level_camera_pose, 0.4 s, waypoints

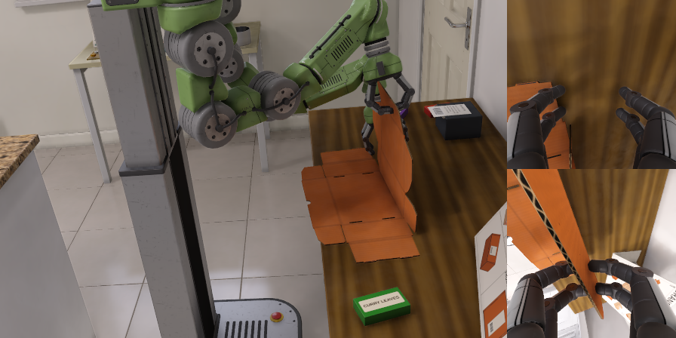R 284 596 1281, 19 93 -31, 95 -26 -18, 0, tips 18 -13 129, 18 3 128, -18 12 129, -18 -5 129. L 323 824 1555, 20 98 -1, 98 -20 -5, 79, tips 19 48 147, 18 -47 147, -18 -48 147, -18 48 146. Base. Camera 849, -5 49 87, 99 11 0
R571649570519593469595474482000t500500500i500500500m500500500r500500500 L581706639520598499598480495079t500500500i500500500m500500500r500500500 B500500500

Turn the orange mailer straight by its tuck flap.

R568649570517593467594474476000t500507497i501491494m501486492r500513490 L580707639520598499598480495083i500496500m500492500r500501500
